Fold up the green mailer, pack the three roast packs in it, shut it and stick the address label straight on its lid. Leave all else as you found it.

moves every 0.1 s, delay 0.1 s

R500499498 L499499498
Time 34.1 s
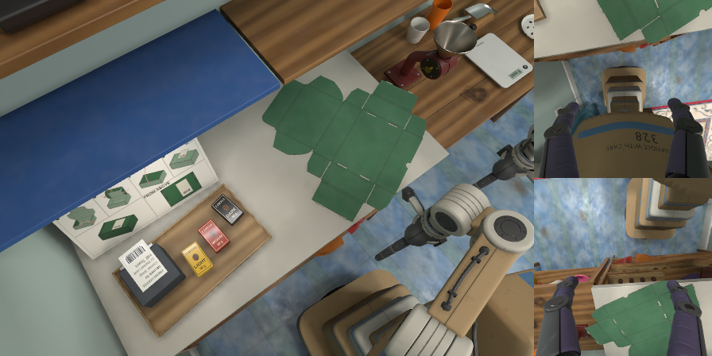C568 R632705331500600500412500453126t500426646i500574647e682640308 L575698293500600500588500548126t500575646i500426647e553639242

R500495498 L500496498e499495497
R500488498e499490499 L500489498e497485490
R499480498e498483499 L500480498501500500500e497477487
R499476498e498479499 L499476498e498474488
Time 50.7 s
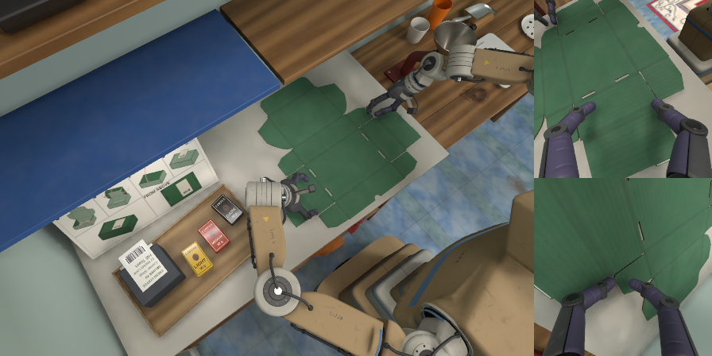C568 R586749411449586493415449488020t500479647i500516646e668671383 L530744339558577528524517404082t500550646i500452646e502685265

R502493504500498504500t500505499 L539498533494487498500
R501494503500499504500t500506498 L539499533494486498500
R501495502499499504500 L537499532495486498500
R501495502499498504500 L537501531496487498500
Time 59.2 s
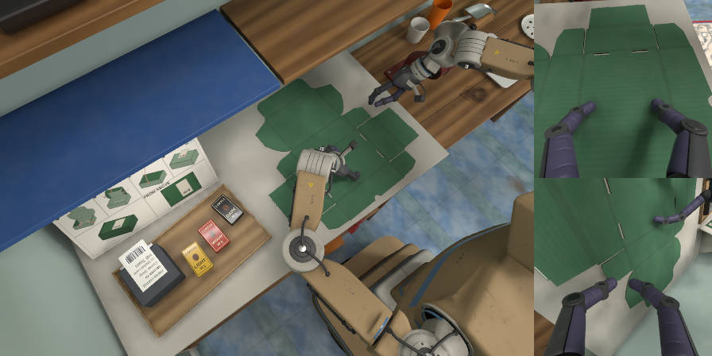C568 R583742414441579486422439483016t500483646i500516646e669674384 L559751366551578537558501419081t500549646i500452647e517693286

R500523501
R497515496 Lt500493500i500506501
R495510495
R494505494
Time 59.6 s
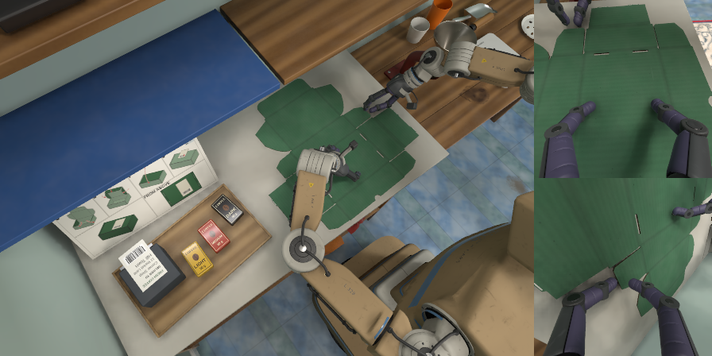C568 R582749413440579487423439483015t500484646i500516646e667679385 L559751366550578537558501419081t500549646i500451647e517693286

R494502494
R493501493
R492500492t500499501 Lt500493501i500507501
R493498492e495497499
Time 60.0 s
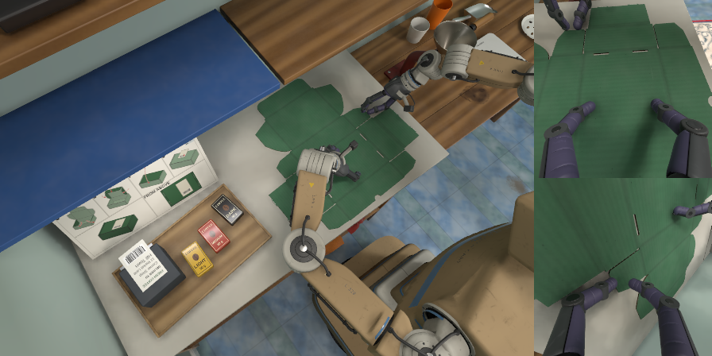C568 R580749413440579488422439484017t500482646i500516646e666679385 L560751366550578537558501419081t500549646i500451647e517693286

R494496492499499501500
R494493492
R494490491t500505500
R493487490t500508499
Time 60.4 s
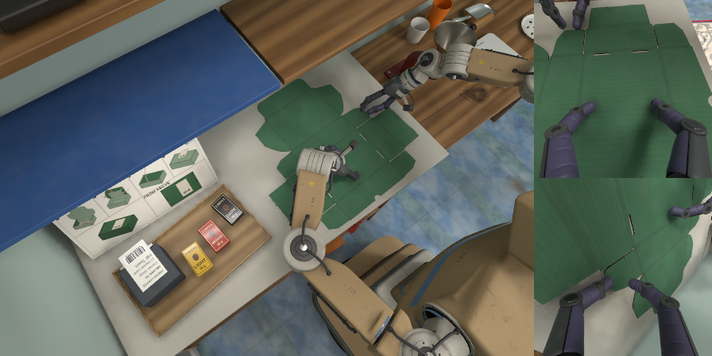C568 R579747412440579488422439483022t500477648i500516646e666677384 L559751367551578537558500419080t500549646i500452646e517693286

R491485488t500510498 Lt500492500
R488483486t500513497
R487484486t500513496
R484486483t500514496
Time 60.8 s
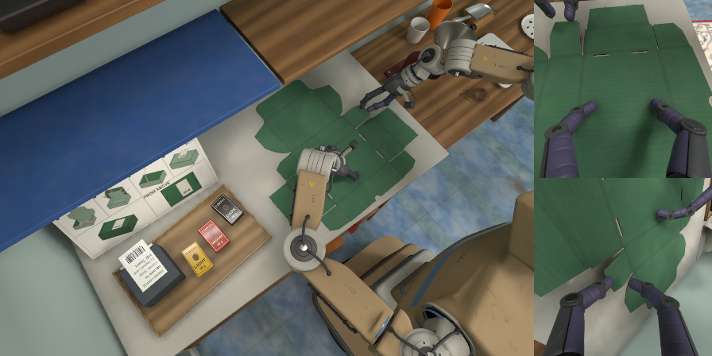C568 R577741410440579489422439483020t500479647i500516646e665673383 L560751366551578537558500419076t500547646i500454647e517693286

R483488483
R481493483t500505499 Lt500495500i500503501
R481496485t500498501 Lt500496501
R481499486t500494503
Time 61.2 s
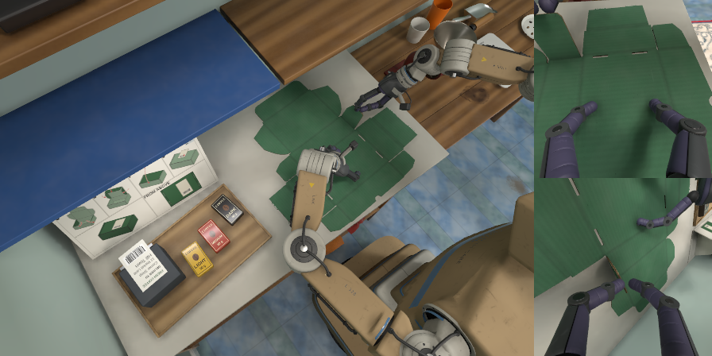C568 R570736404440579487423439483005t500494643i500516646e661671381 L560751366551578537558501419076t500547646i500454647e517693286

R481499485t500493502 Lt500496500i500502501
R482502484t500494502 Lt500497500i500501501
R482507484t500494502 Li500500501
R483512485
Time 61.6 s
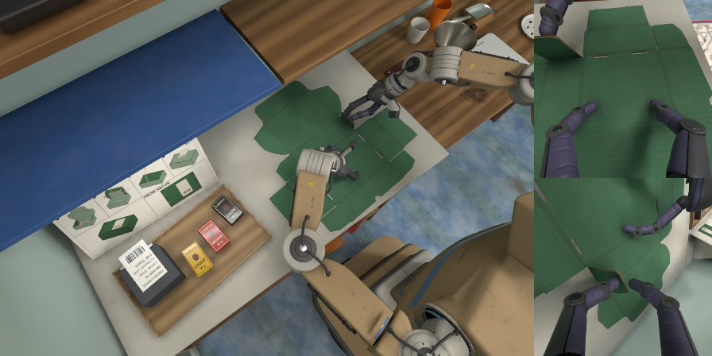C568 R562737398440579487423439483013t500486645i500516646e655672379 L560751366551578537558500419076t500547646i500455647e517693286

R485515487t500497501 Li500499501
R488517490t500497501 Lt500498500
R492516493 Li500498501
R498496497
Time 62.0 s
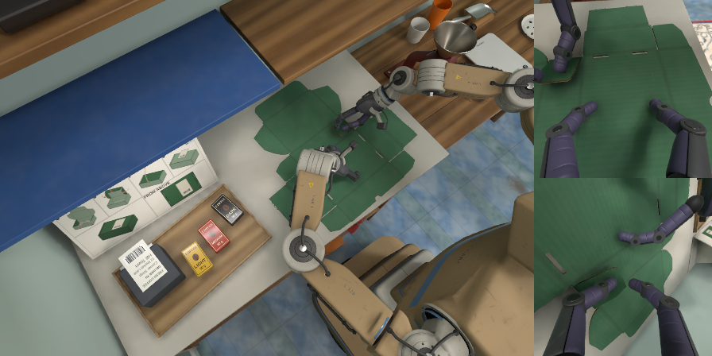C568 R556744393440579487423439483017t500482647i500516646e649676377 L560751366551578537558501419076t500547646i500455646e517693286

R503475501 Lt500499501i500497501
R510464503t500501500e508476498
R517464503 Li500496501
R528468503t500502499
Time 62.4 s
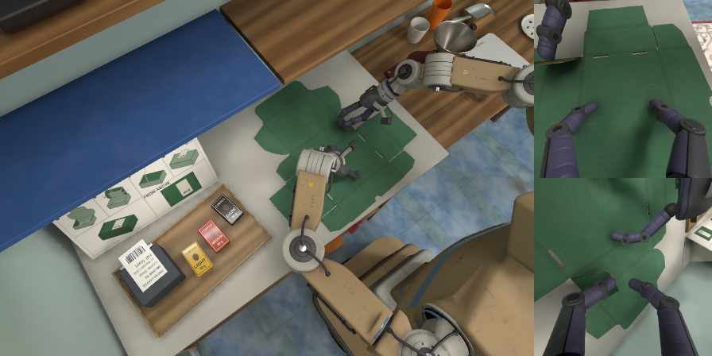C568 R558734394440579487423438483017t500482647i500516646e651671377 L560751366551578537558500419076t500547646i500454647e517693286

R540474501 Lt500500501i500495501
R546486495 Lt500501500
R548495488 Li500494501
R548502484
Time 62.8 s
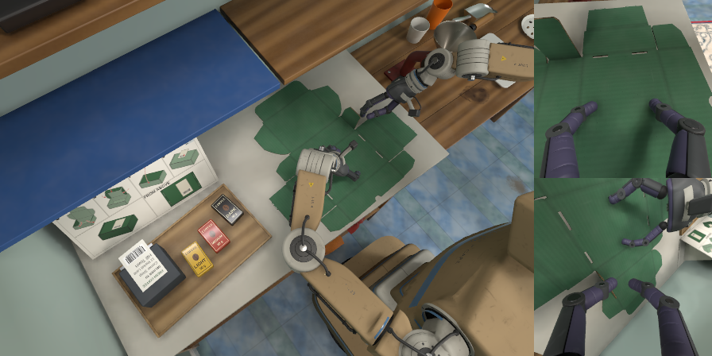C568 R574725393439579488423438483015t500484646i500516646e668663381 L560751366551578537558500419076t500547646i500454647e517693286

R548505482 Lt500502500
R547507482e544502500 Li500493501
R547509481e544502497
R544515481 Lt500502500i500492500
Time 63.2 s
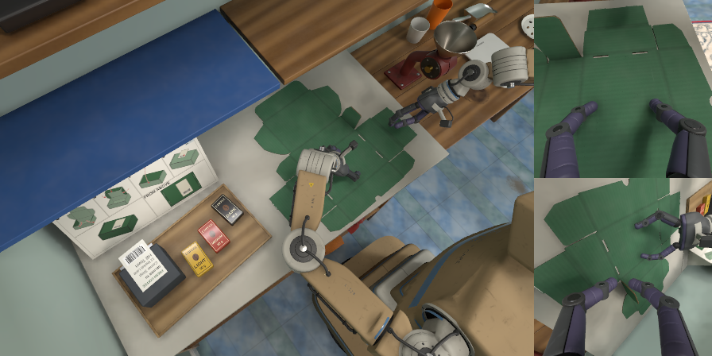C568 R595728386439578488423438483015t500484646i500516646e690663382 L560751366551578537558501419076t500547646i500454647e517693286

R540523482 Lt500503500i500491500
R530531485
R521535487
R511525492 Lt500504500i500490500
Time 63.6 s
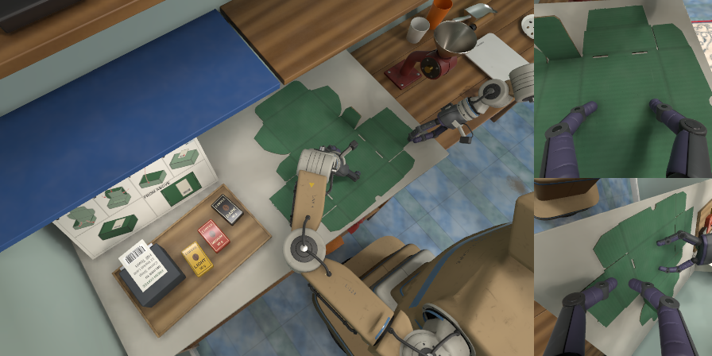C568 R611741378439579487423438483015t500484646i500516646e707671382 L560751366551578537558500419076t500547646i500454646e517693286

R505511496
Lt500504500
Lt500505501i500489501
hold
R500499499
Lt500505500i500489500
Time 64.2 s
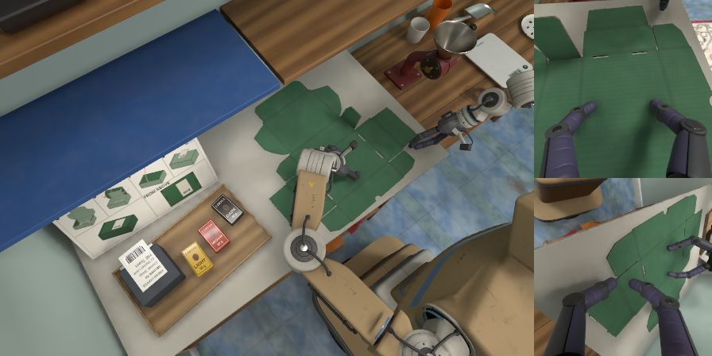C568 R612744377440579487423438483015t500484646i500516646e708673382 L560751366551578537558501418078t500547646i500453647e517693287

hold
R499503499500499500500 Lt500506500
R495510499500498500500
R493514498500497500500 Li500489499
R494512496 Lt500506500
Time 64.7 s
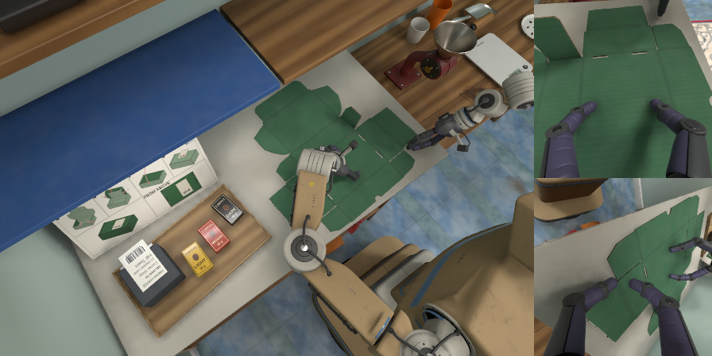C568 R610748377440579485423438481015t500484646i500516646e705675383 L560751366551578537558501418078t500548646i500453647e517693287

R495507494
R494503493
R493501493 Lt500506500
R492500492t500497501
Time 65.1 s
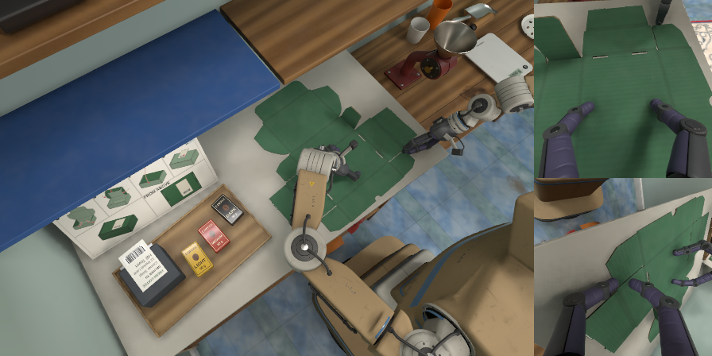C568 R609750376440579485423439481014t500485645i500516646e703676384 L560751367551578536558500418082t500548646i500449646e517693287

R492499492 Li500493500
R493497493t500499502e494497501 Li500496501
R494494494e495495500 Li500497501
R495492495t500503501 Lt500502500i500500501
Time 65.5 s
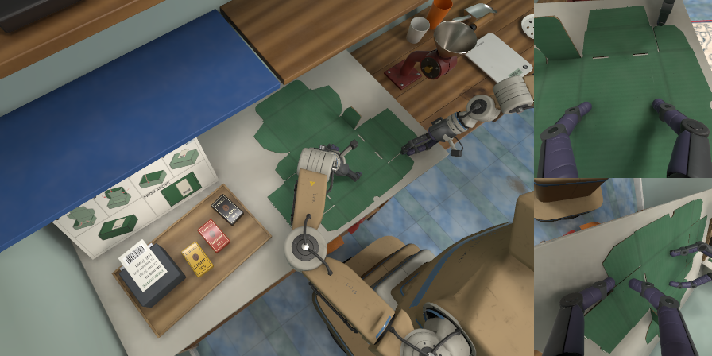C568 R607748374441579486423439481021t500478647i500516646e701673384 L560751367551578536558500418089t500552646i500446646e517693287

R495489494 Lt500501500i500501501
R494485493t500508498 Li500502501
R492483492t500510497 Lt500499501i500503501
R489482490t500512497 Lt500498501i500504501
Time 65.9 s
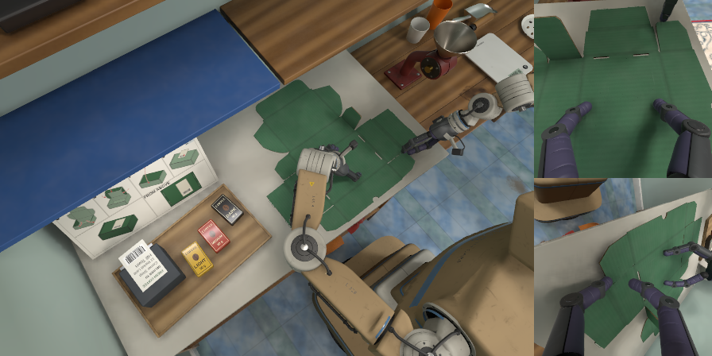C568 R606744373441579486423439481023t500476648i500516646e700671384 L560751367551578536558501418090t500553645i500446646e517693287

R486484489t500513496 Lt500497501i500506501
R484485487t500512496 Lt500496501i500507501
R482489486t500510497 Lt500495501i500508501
R481493485 Lt500494501i500509501
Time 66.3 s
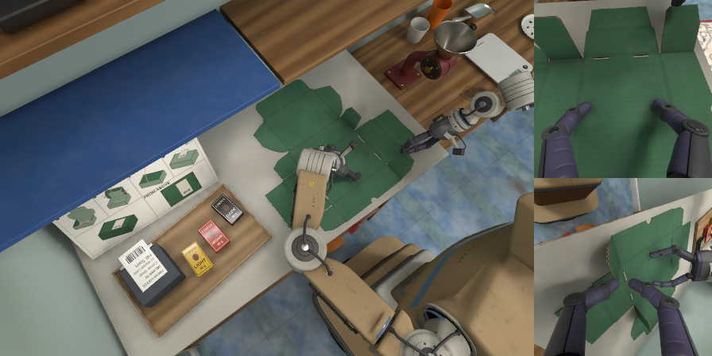C568 R601737369441579485423439481010t500489643i500516646e697667383 L559751366551578536558500418090t500552646i500446646e517693287

R481496485t500498502 Lt500493500i500511501
R482498485t500496502e478494499 Lt500492500i500512501
R482501484t500495502 Lt500491500i500513501
R482504484t500495502 Lt500490500i500514500
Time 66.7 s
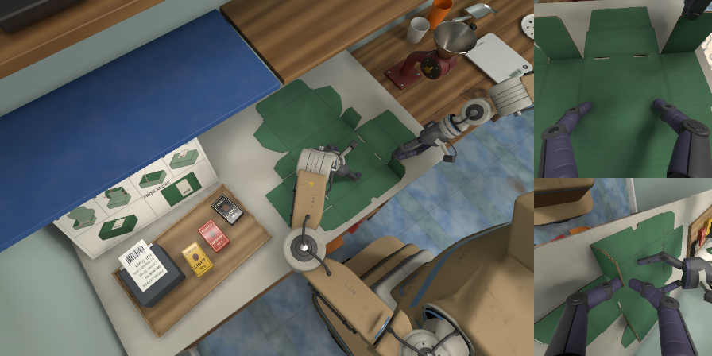C568 R593736363441579485423439481010t500489644i500516646e689665383 L559751366551578537558500418089t500552646i500446646e517693287

R482509484t500495502 Lt500489500i500515500
R484514486t500496501 Lt500488500i500516500
R486517488t500497501 Lt500488500i500515501
R490519490 Lt500488500i500515501
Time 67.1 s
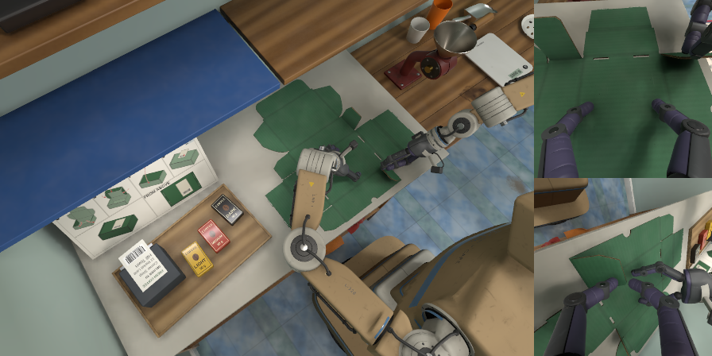C568 R586741357441579485423439481015t500484646i500516646e678666383 L560751366551578536558500418084t500550645i500449646e517693287

R495509494 Lt500489500
R499490498t500499500 Li500514501
R502476501t500499500 Li500514501
R503472502e508481494 Li500514501
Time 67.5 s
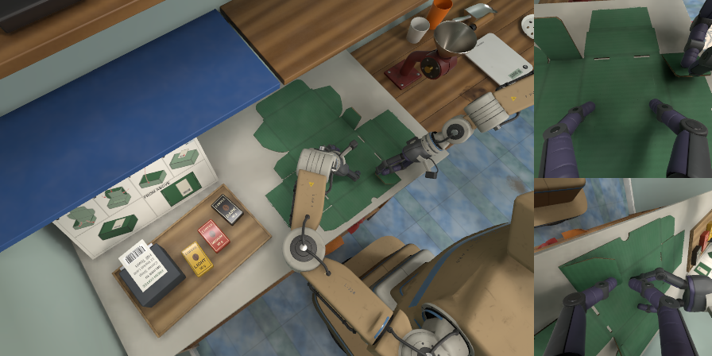C568 R584740355440579485424438481016t500483647i500516646e675666383 L560751367551578537558501419078t500546645i500451646e517693287

R501471503 Lt500492501
R498469505t500501499
R497475505 Lt500493501
R498487503 Lt500494500
